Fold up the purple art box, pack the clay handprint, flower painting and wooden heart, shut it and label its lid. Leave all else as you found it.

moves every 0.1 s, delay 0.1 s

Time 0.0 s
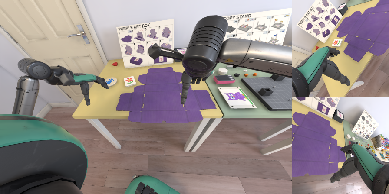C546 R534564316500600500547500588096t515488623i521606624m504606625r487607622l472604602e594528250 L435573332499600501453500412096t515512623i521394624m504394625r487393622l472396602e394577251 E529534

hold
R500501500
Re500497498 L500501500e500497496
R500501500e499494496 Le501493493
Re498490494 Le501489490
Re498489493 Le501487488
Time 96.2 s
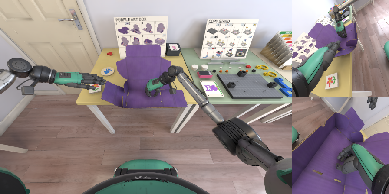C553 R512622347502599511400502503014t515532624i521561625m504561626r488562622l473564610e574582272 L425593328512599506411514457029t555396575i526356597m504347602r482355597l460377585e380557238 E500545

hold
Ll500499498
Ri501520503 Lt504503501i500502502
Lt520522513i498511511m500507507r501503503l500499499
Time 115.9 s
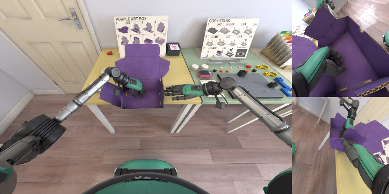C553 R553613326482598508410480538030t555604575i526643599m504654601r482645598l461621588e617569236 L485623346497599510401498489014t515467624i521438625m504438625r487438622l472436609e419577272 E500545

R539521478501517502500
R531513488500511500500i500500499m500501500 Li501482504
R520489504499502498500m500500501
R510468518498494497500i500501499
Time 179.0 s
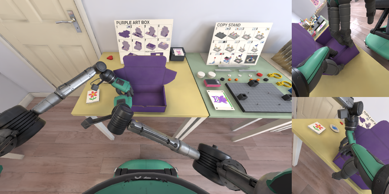C553 R472606309496598517477482596080t515499624i521594625m504594625r488595622l472596607e556596254 L468620339500600500401500516004t516458622i521438625m505440624r488442621l473440609e408567274 E500545

R500510499
hold
hold
R500508501m501499502 Li499520492r501504499l500501500
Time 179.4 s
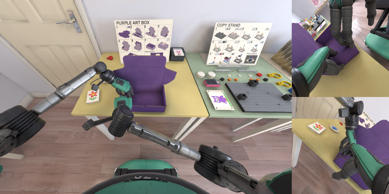C553 R472607309495598520477480595080t515499624i521594625m503595624r488595622l472596607e556596254 L468620339500600500401500516004t516458622i521438625m505440624r488442621l473440609e408567274 E500545

hold
Rm501499503
hold
Rm501499503
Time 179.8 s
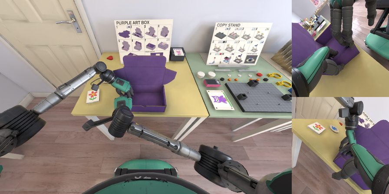C553 R472607310495598520477479595080t515499624i521594625m504595624r488595622l472596607e556596254 L468620340500600500401500516004t516458622i523439625m505440624r488443621l472441609e408567274 E500545

hold
Lt504481492i497518493m500502499
R501508501 Lt503486495i497515494m500501500r500503499
Lt503490497i498513496m500500501
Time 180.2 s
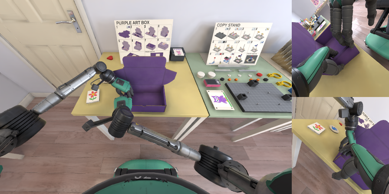C553 R472607310495598520477479595080t515499624i521594625m504595625r488595622l472596607e557596254 L468620339500600500401500516004t516459623i520439625m505440624r488443621l472441609e408567274 E500545

L500501501t504492497i500510497m500499500r500502499
Rm501499502 Lt503493498i500508498
Lt502494498m499501499
Li500507498r500501499
Lm500502500
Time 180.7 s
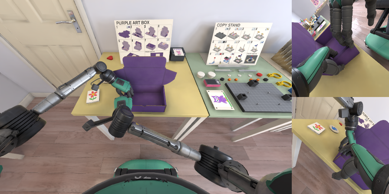C553 R472607310495598520477479595080t515499624i521594625m504595625r488595622l472596607e557596254 L468620339500600500401500516005t516460623i521439625m504440624r488443621l472441609e408567274 E500545

hold
Lt501494498l500501500
Lr501500500
R500509501
R500511501m500499502
R500513500 Lr499500500
Lt501495498i500506498
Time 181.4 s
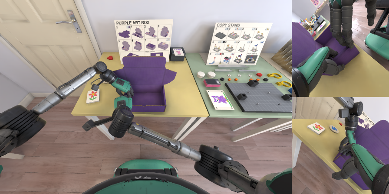C553 R472607310495598521477479595080t515499624i521594625m504595625r488595622l472596607e557596254 L468620340500600500401500516006t516460623i521439625m504440625r489443621l472442609e408567274 E500545

R500514501
hold
R501514501m501498502
R501515501
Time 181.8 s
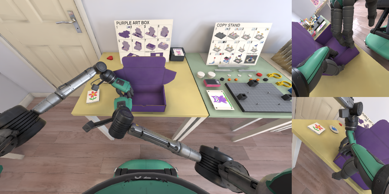C553 R472608310495597522478478595080t515499624i521594625m504595625r488595622l472596607e557596253 L468620340500600500401500515006t516460623i521439625m504440625r488442621l472442609e408567274 E500545

Rm501497502
hold
hold
R501502500 Lt501491497i499508497
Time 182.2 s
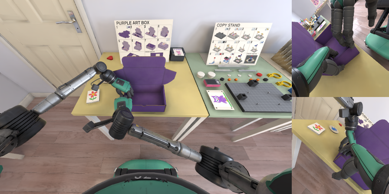C553 R472608310494597522478477595080t515499624i521594625m504595625r488595622l472596607e557596253 L468620340500600500401500515006t516460623i521439625m504440625r488442621l472442609e408567274 E500545

R503490500 Lt502481493i499513496m500504499r500501500
R513482501495496499500m501496502 Lt504474487i499517493m500506497r500502499
R527479502497493499500m500499500 Lt503474488
R541486507497490499500m499501498 Li499519493m500507497r501503499
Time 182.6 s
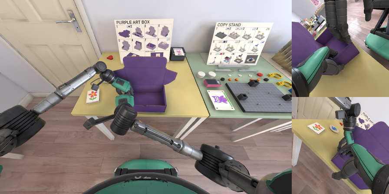C553 R478602309495598517473482594079t515499624i521594625m505592627r488595622l472596607e561596254 L469620339500600500401500516003t516458623i521439625m504440625r487442621l472442609e408567274 E500545

R549492513497489499500m499502498e548492501
R552496516498488498500e554488499
R552497516498488498500e553485496 L501500502
R552498514498487498500e553482492 L503500508
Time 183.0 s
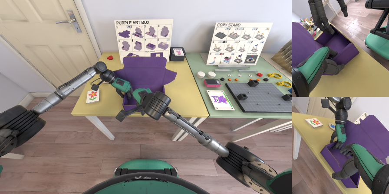C553 R499600315495599513456486589080t515499624i521594625m504594625r488595622l472596607e582591253 L468620339500600499401500516003t516458623i520439625m504440625r488443621l472442609e408567274 E500545

R552498511498485499500 L505500515501501500500
R553499506498483498500 L507500520
R554500502497482498500 L507500519500501500500
R554500501497482498500 L504500512
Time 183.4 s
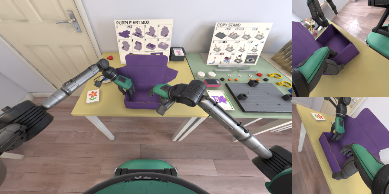C553 R521599318495599510436490576080t515499624i521594625m504594625r488595622l472596607e604580247 L471620346500600500401500517003t516458623i520439625m504440625r488442621l472442609e415566279 E500545

R554501501497482498500
R553500500497481498500
R553501500497482498500
R553504499497483498500 L500500500
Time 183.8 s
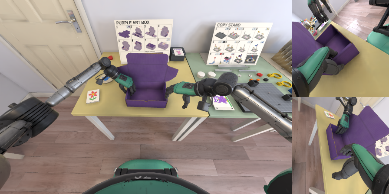C553 R544599318496600505418494557080t515499624i521594625m504594625r488595622l472596607e620563240 L471620348500600500402500517003t516458623i520439625m504440625r488442621l472442609e416566280 E500545

R552509498497485498500
R552512497497486499500
R549512497498487499500
R531507498499491499500
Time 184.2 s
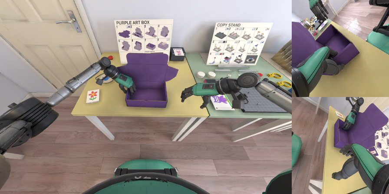C553 R566603317498600501408497539080t515499624i521594625m504594625r488595622l472596607e625553234 L471620348500600500401500517003t516458623i520439625m504440625r488442621l472442609e416565280 E500545

hold
hold
hold
hold
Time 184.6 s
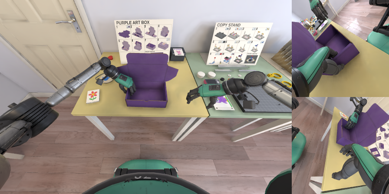C553 R569604317498600501407498536080t515499624i521594625m504594625r488595622l472596607e625553234 L471620348500600500401500517003t516458623i520439625m504440625r488442621l472442609e416565280 E500545

hold
R500500500 B502500500
B508499501
Lt502476488r500502499 B516498502
B524498503
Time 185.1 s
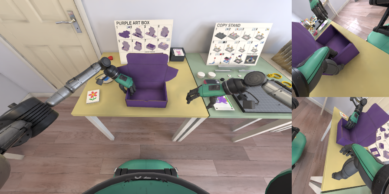C553 R569603318498600501407498536080t515499624i521594625m504594625r488595622l472596607e626553236 L471620348500600500401500517003t516458623i520439625m504440625r488442621l472442609e416566282 E500545

B530497503
B535497504
B537496504
B537496504
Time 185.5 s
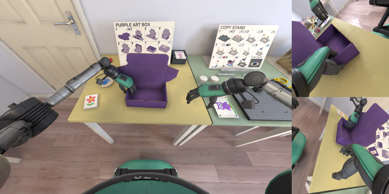C553 R569604317498600501407498536080t515499624i521594625m504594625r488595622l472596607e625553236 L471620348500600500402500517003t516458623i520439625m504440625r488442621l472442609e416566282 E500545

B535496504
B532497504
B526498503
B519498502
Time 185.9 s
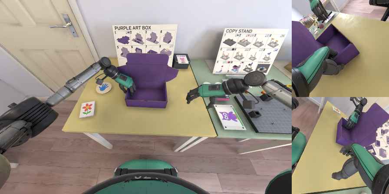C553 R569604317498600501407498536080t515499624i521594625m504594625r488595622l472596607e625553235 L471620348500600500401500517003t516458623i520439625m504440625r488442621l472442609e416565281 E500545

B511499501
hold
hold
hold
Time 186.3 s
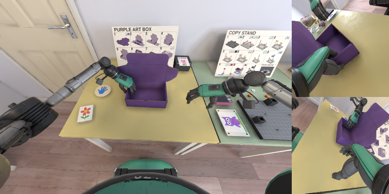C553 R569604317498600500407498536080t515499624i521594625m504594625r488595622l472596607e625553234 L471620348500600500401500517003t516458623i520439625m504440625r488442621l472442609e416565280 E500545

hold
hold
Lt502481491i500515494m500506497r500501500
Lt500492497i500506498m500502499
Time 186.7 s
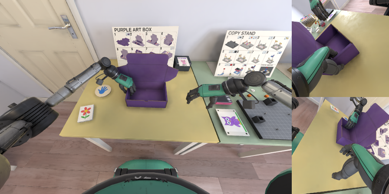C553 R569604317498600501407498536080t515499624i521594625m504594625r488595622l472596607e625553234 L471620348500600500401500517003t516458623i520439625m504440625r488442621l472442609e416566280 E500545

Lt500501500i500499500m500499500r500499500
Lt500501500i500499500r500499500l500498500
Lt500502500i500498500m500498500r500498500l500497500
Lt500502500i500498500m500498500r500497500l500496500
Lt500506500i500495500m500495500r500495500l500494500
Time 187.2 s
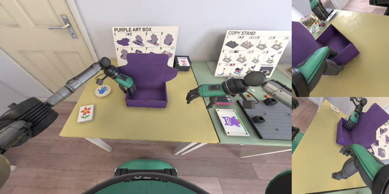C553 R569604317498600501407498536080t515499624i521594625m504594625r488595622l472596607e625553234 L471620348500600500401500517008t515461623i520436626m504438625r488440621l472440609e416566280 E500545

Lt500515501i500491500m500490500r500491500l500488500
Lt500520501i501487500m500486500r500487500l501487500
Lt500522501i501484500m500482500r500483501l501485500
Lt500521500i501482499m500481500r500480500l500481500
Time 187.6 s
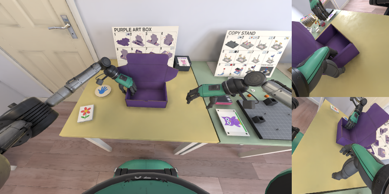C553 R569604317498600501407498536080t515499624i521594625m504594625r488595622l472596607e625553234 L471620348500600500401500517035t515476624i520425626m504426625r488429621l473427609e416566280 E500545

Lt500520500i501482499m500482500r500481500l500483499
Lt500515500i500487500m500487500r500485500l500488498
Li500494500m500494500l500493497
hold
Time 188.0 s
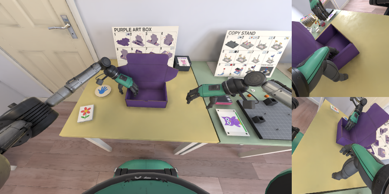C553 R569604317498600501407498536080t515499624i521594625m504594625r488595622l472596607e625553234 L471620348500600500401500517078t515499624i521405625m504406625r488407622l473408608e416566280 E500545

Li500501500
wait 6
L500497500
L500479500
L498458499
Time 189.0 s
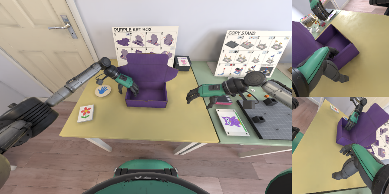C553 R569604317498600501407498536080t515499624i521594625m504594625r488595622l472596607e625553234 L471619348500600500401500517080t515501624i521406625m504405625r488405622l473408608e415565280 E500545

L492451496500498500500
L484457492500494499500
L469471486500489498500
L456483480499484497500
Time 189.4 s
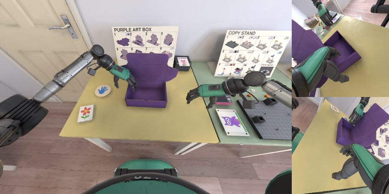C553 R569604317498600501407498536080t515499624i521594625m504594625r488595622l472596607e625553234 L467600346501600501401501511080t515501624i521406625m504405625r488405622l473408608e405561276 E500545

L449490477499481497500e452492456
L450491477499482497500e456486455
L468494484499488498500
L488498494
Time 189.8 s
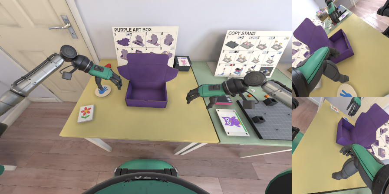C553 R569604317498600501407498536080t515499624i521594625m504594625r488595622l472596607e625553234 L447596337505600501401505486080t515501624i521406625m504405625r488405622l473408608e388557259 E500545

hold
hold
L500500500
hold
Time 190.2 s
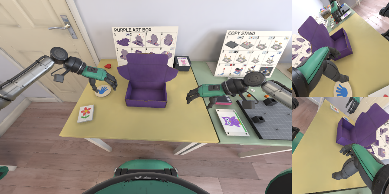C553 R569604317498600501407498536080t515499624i521594625m504594625r488595622l472596607e625553234 L446596336505600501401505484080t515501624i521406625m504405625r488405622l473408608e388557259 E500545

L499500499
L499500499
hold
hold
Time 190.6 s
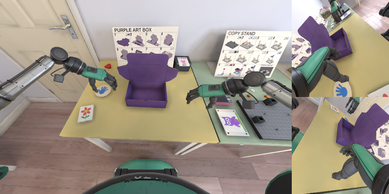C553 R569604317498600501407498536080t515499624i521594625m504594625r488595622l472596607e625553234 L446596336505600501401505485080t515501624i521406625m504405625r488405622l473408608e388557259 E500545

L488509513501494501500t500505500i500495500m500495500r500495500l499494497
L477518526502488502500t500510499i500490499m500489500r500491500l499491496
L472523533503485502500t500511499i500490499m500489500l500492496
L473523533503485502500r500493499l500494497
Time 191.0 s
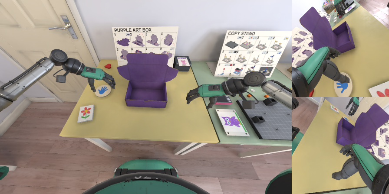C553 R569604317498600501407498536080t515499624i521594625m504594625r488595622l472596607e625553234 L438602344503600503404504471096t515509624i521396625m504396625r487397622l473403606e389558260 E500545

L473522533503485502500l499494497
L474520531503486502500r500497500
L483513520l499494497
L494505508502497501500
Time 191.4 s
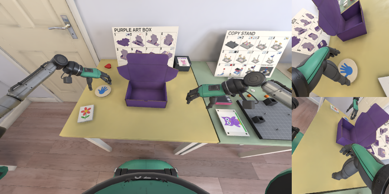C553 R569604317498600501407498536080t515499624i521594625m504594625r488595622l472596607e625553234 L428609355500600506411503455096t515512623i521394624m504394625r487393621l472398603e392560262 E500545

hold
hold
hold
hold
hold
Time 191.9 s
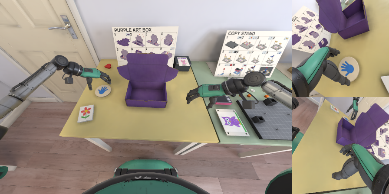C553 R569604317498600501407498536080t515499624i521594625m504594625r488595622l472596607e625553234 L427610356499600508411503454096t515512623i521394624m504394625r487393622l472396602e392560263 E500545

L501499501
hold
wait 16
Lt500496502i500498500m500498500r500497499l499499499
Lt499506498i501492497m500490498r498487495l497496497
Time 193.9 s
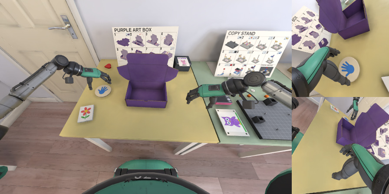C553 R569604317498600501407498536080t515499624i521594625m504594625r488595622l472596607e625553234 L428610357499600508411503454096t515512623i521394624m504394625r487393622l472396602e393560263 E500545

Lr498487495l496496498
Li501493497m501491498r498487494l497496498
Li501493497r499490494l498496497
Ll499496497
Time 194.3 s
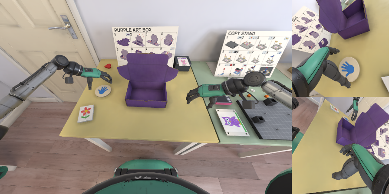C553 R569604317498600501407498536080t515499624i521594625m504594625r488595622l472596607e625553234 L428610357499600508411503454096t514518621i522387621m504383623r485377615l469393601e393560263 E500545

Lm500499500l499496497
hold
Ll499496497
Ll499496497
hold
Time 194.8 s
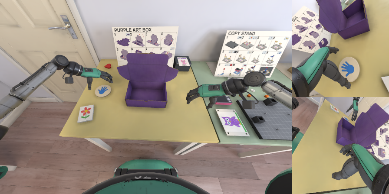C553 R569604317498600501407498536080t515499624i521594625m504594625r488595622l472596607e625553234 L428610357499600508411503454096t514518621i522383619m504382623r485373612l468389598e393560263 E500545

Ll498496497
Ll498496497
L500502500l499497497
L498513499l499497497
L497524499l499496497
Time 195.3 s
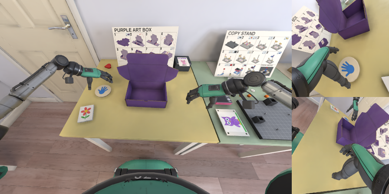C553 R569604317498600501407498536080t515499624i521594625m504594625r488595622l472596607e625553234 L428611357499600508411503454096t514518621i522383619m504382623r485373612l466386595e393561263 E500545

L497527499
L499522499l499497497
L500512500
hold
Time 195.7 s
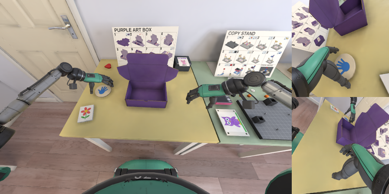C553 R569604317498600501407498536080t515499624i521594625m504594625r488595622l472596607e625553234 L427621356499600508411503455096t514518621i522383619m504382623r485373612l465382591e395564263 E500545

L500500500
hold
hold
L500502500
L500505499
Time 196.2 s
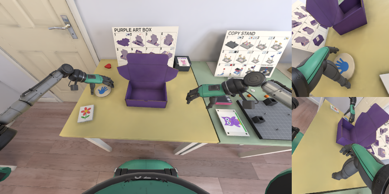C553 R569604317498600501407498536080t515499624i521594625m504594625r488595622l472596607e625553234 L427621356499600508411503454096t514518621i522383619m504382623r485373612l465382591e395564263 E500545

L500506499
L500505500
L500505501
L500506500
